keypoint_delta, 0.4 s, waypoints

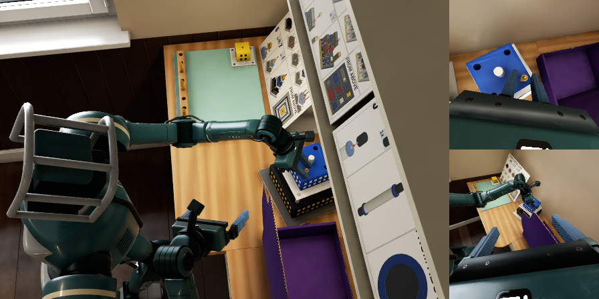R -27 1107 486, 41 56 72, 91 -33 -26, 110. L 220 1405 753, 56 81 -19, -32 0 -95, 28. Base. Camera 1623, -1 86 51, 100 1 0

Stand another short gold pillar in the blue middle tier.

R500500500 L463442525509500512501499515 B500500500
